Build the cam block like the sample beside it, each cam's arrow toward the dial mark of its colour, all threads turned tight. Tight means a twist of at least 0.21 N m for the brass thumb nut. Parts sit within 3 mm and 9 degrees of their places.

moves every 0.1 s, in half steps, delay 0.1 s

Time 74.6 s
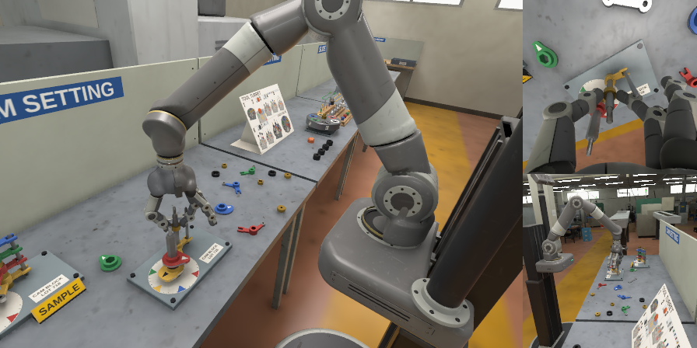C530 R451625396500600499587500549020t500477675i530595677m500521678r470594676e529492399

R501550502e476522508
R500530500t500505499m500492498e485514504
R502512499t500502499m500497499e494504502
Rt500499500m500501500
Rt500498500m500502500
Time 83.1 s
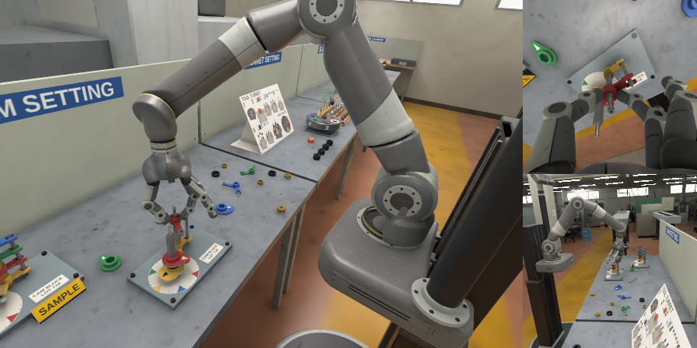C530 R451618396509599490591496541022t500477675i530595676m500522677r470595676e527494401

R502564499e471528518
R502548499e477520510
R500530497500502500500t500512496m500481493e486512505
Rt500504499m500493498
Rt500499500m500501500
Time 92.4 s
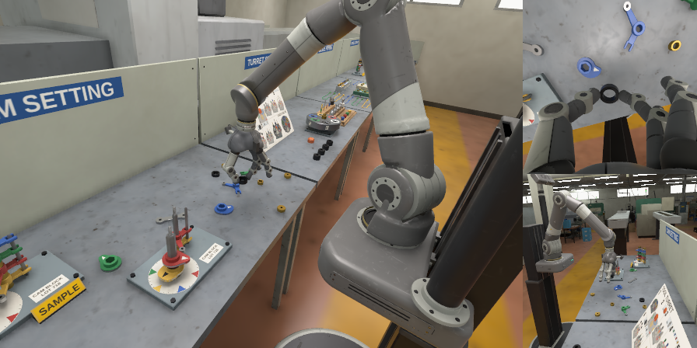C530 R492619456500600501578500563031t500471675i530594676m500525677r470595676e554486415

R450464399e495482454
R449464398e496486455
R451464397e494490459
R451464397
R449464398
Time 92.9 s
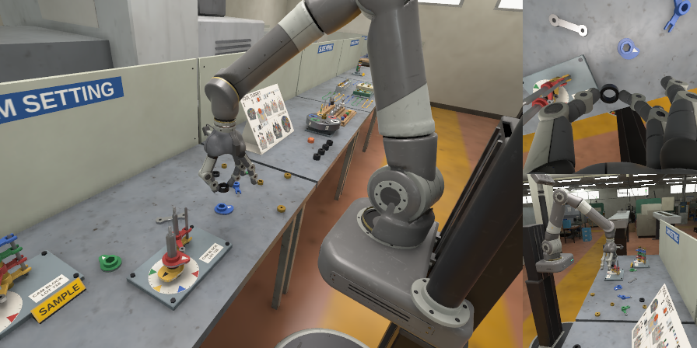C530 R478609427500600501578500563031t500471675i530594676m500525677r470595676e553481402

R449466398
R449466398
R452464398
R452464398
R450468399
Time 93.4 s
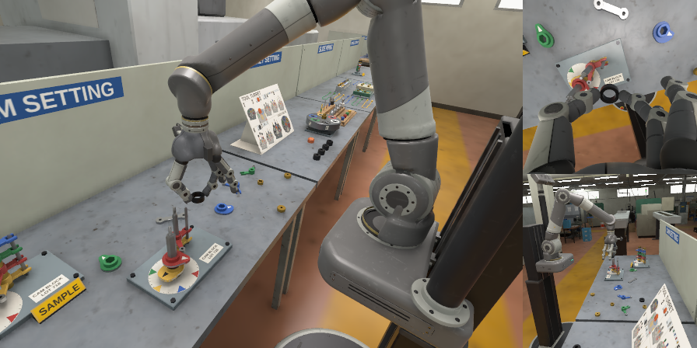C530 R464599399500600501578500563031t500471675i530594676m500525677r470595676e550480393

R451482404
R460500415e460516498
R476524445
R490538480
R498528497
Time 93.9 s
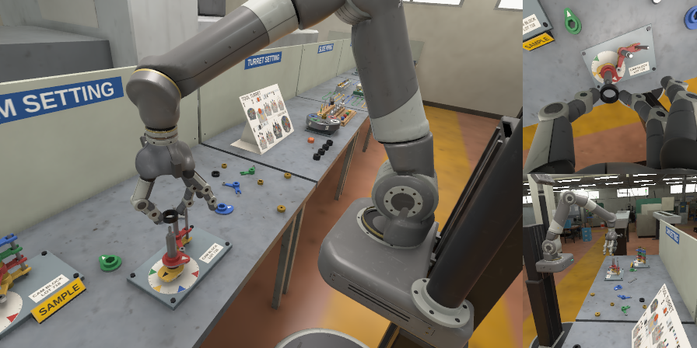C530 R454600378500600501578499563031t500471675i530594676m500525677r470595676e541483390

hold
hold
hold
R498518501
R498534501500500503500
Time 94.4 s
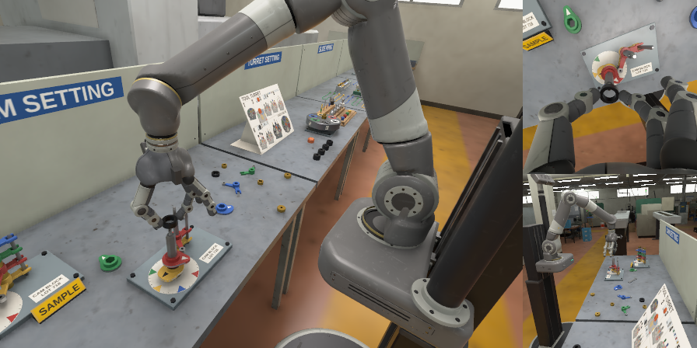C530 R454602377500600500578500563031t500471675i530594676m500525677r470595676e539484391

R500540500
R500538500
R500540500
R501544502
R501554502
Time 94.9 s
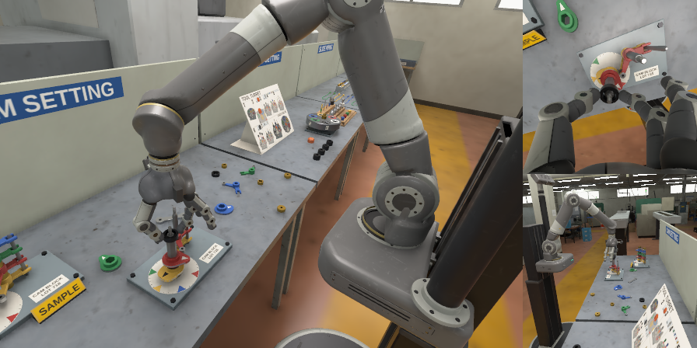C530 R454614377499600500578501563031t500471675i530594676m500525677r470595676e534487392

R500564500
R500552500
R500532500t500505499m500493499
R502512499t500502500m500498500
Rt500499500m500501500
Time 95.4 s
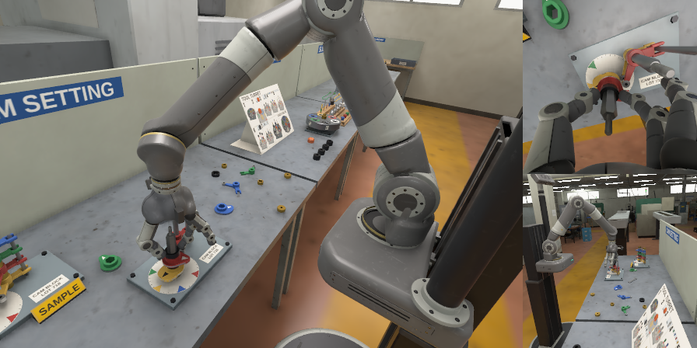C530 R454627377499600500578501563032t500471675i530594676m500526678r470595676e527492393

Rt500498500m500502500
Rt500496500m500503500
hold
Ri500507497m500503500r500507497
R500496500i500515492m500503500r500517491
R500476500t500499500i500521488r500522486
R500452500t500499500i500517489m500502500r500519487e525484503
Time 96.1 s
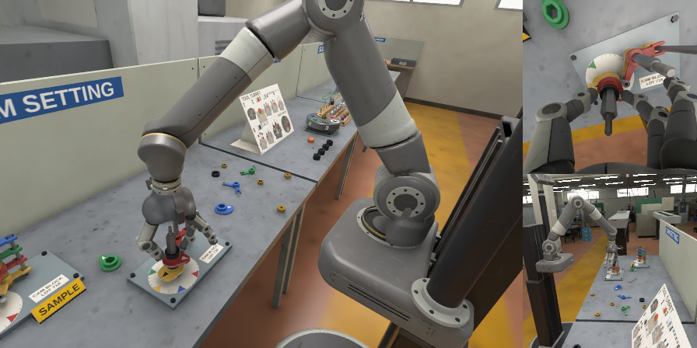C530 R454626377499600500578501563040t500467676i530600673m500530678r470602673e527492393

R498426501500496500500i500512492r500512491
R491414505499492498500t500497500i500509494m500502500r500508493
R464430505500474497500i500506495m500502500r500505496
R436460509500454497500i500505496
R419504512500442497500r500502498
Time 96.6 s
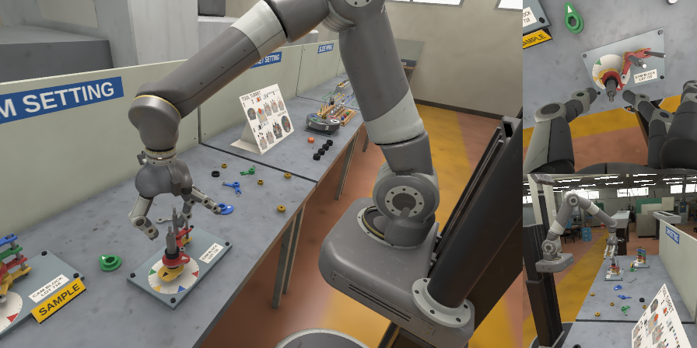C530 R450608378499600500571501570045t500465676i530623659m500533678r470622659e534487393

R413536514502436499500
R413550514502434499500i500505496
R410554514503436500500
R410556514503436500500i500502498
R414558513503436500500e431586512
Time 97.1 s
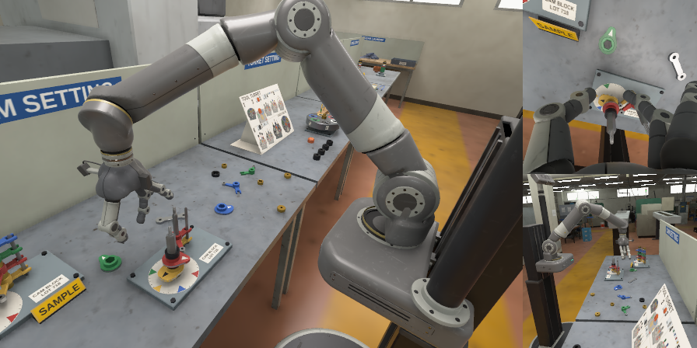C530 R427615382501600501520499598047t500464676i530624658m500534678r470624657e514504399

R427566510504446502500e442582509
R445572510502460503500
R468564504501476502500
R487550503501490502500
R498528501
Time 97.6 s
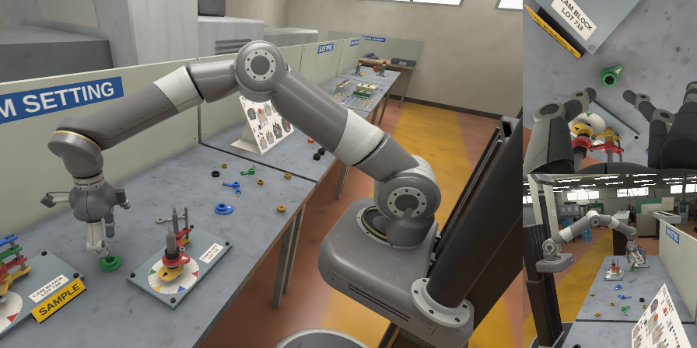C530 R410632384501600503476497597047t500464676i530624657m500534678r470624657e499525400

R503510500500500503500
hold
R500500500
R500502500
R500516500
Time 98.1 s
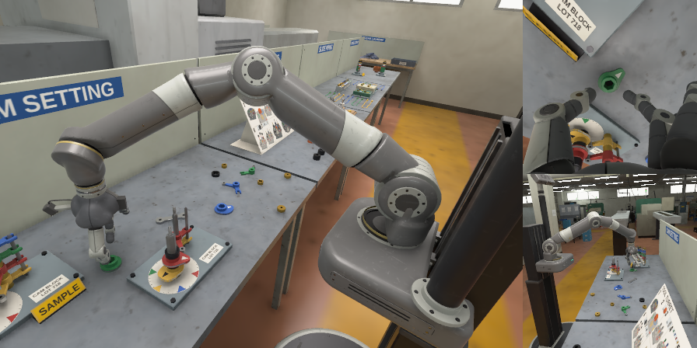C530 R410636384499600503475497597047t500464676i530624657m500534678r470624657e498526400

R498530501
R497538500
R500538500t500504500m500496500
R500530500t500511500m500488500
R500522500t500511500m500488500
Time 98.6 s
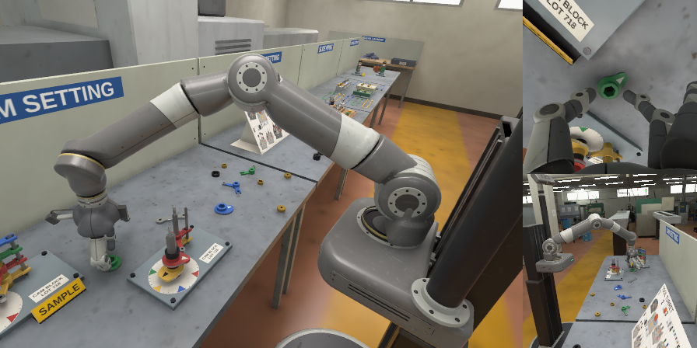C530 R409643384499600503475497597046t500464676i530624657m500533678r470624657e496530400

R500510500t500507500m500498500
R502506499t500504499i500498501m500493498r500498502
Rt500510496i500494505m500482493r500494505
Rt500516494i500493506m500472489r500493506
Rt500516494i500492506r500492506
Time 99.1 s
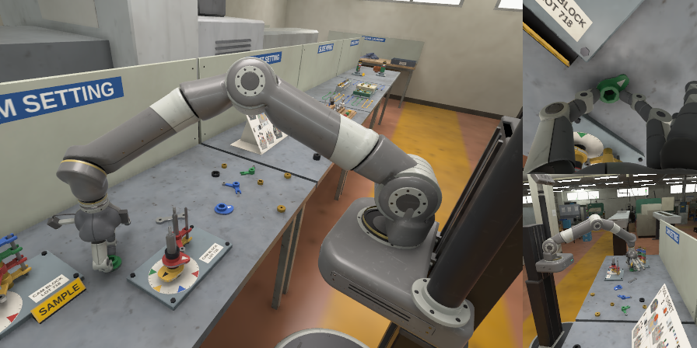C530 R409646384499600504475496597031t500471676i530622659m500526677r470623659e496531400

Rt500517494i500492506r500492506
Ri500492506r500492506
Ri500492505r500492505
Ri500492505r500492505
Ri500492505r500492505
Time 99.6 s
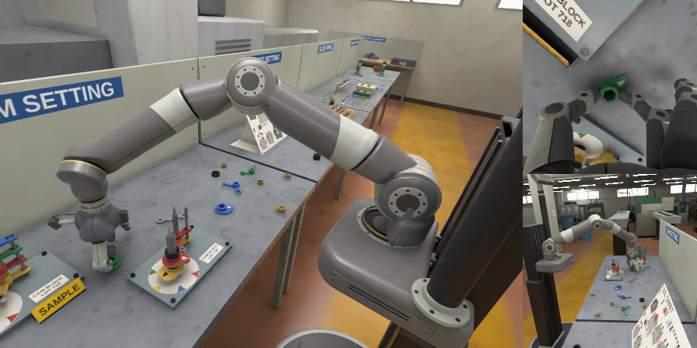C530 R409646384499600504475496597030t500472675i530610668m500525677r470611668e496531400

R500502500i500492505r500492505
R500496500i500492504r500492504
R500490500i500494503r500493503
R502478499i500496502r500495502
R504464499i500496502r500496502
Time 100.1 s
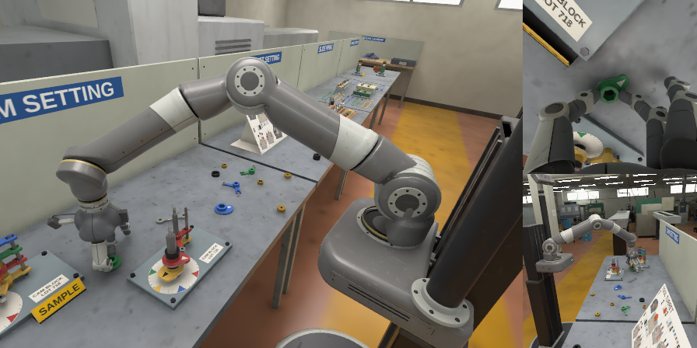C530 R409646385499600503475497597030t500472675i530598675m500525677r470598675e496531400

R516442498500494500500
R532424496500488500500e536442510
R555414493500480500500e553424517
R577412489499474498500e568412516
R587412486499470498500e577410511
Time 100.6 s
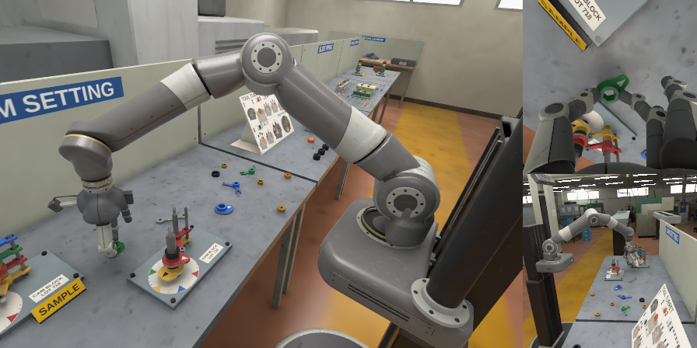C530 R416629383498600503467496594030t500472675i530595677m500525677r470594676e504518402

R589412485500468497500e582416505
R589412485500468497500e586422500
R587412486499468498500
R590416486499468498500
R586430487500470497500
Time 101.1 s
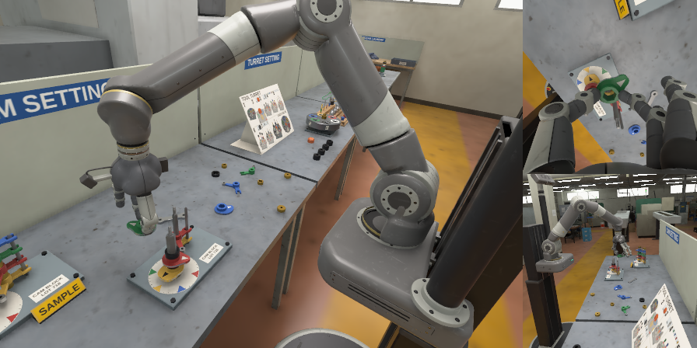C530 R440605379497600503440496580030t500472675i530595677m500525677r470594676e528494403

R558476491500480497500
R528520494499490496500
R507526500
hold
R502498499
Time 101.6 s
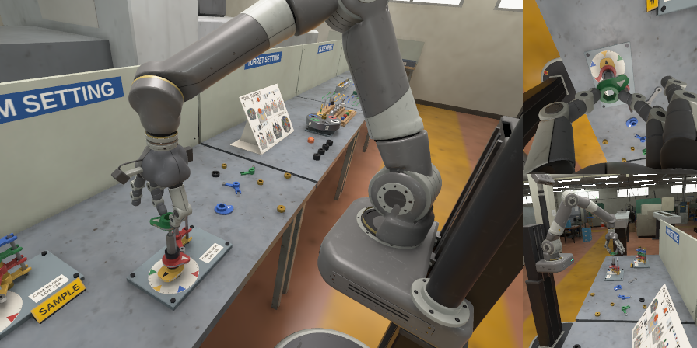C530 R453601377498600502428497569030t500472675i530595677m500525677r470594676e540486401

hold
hold
hold
R503514500
R500530500498498501500
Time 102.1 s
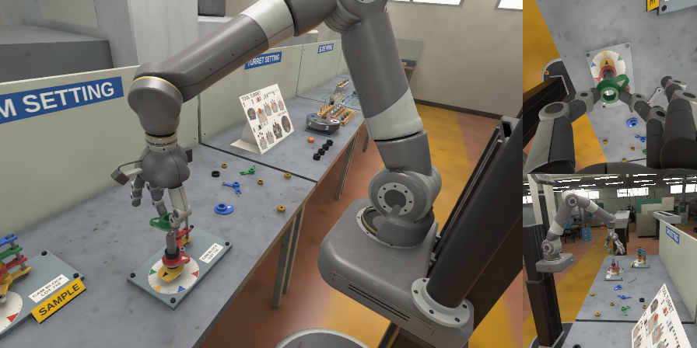C530 R453601377498600502428497570030t500472675i530595677m500525677r470594676e539487401

R500538500
R500536500
R502534499e483514513
R500534500
R500544500
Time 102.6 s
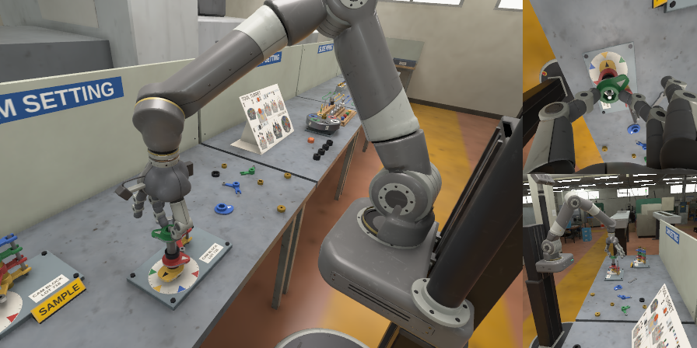C530 R454610377498600502428497569030t500472675i530595677m500525677r470594676e535490403

R500552500
R500542500
R501526502t500513496m500481494
R502512499t500505499m500493499
R500502500t500499500m500501500
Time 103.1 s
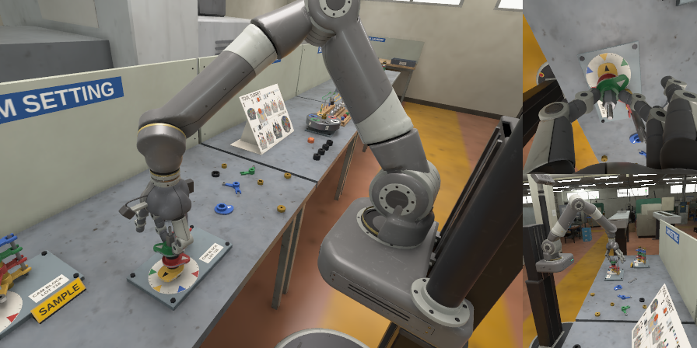C530 R453621377498600502428497569030t500472675i530595677m500525677r470594676e529494405

Rt500498500m500502500
Rt500497500m500503500
Rt500497500m500503500
Rt500497500m500503500
Rt500498500m500503500
R500496500
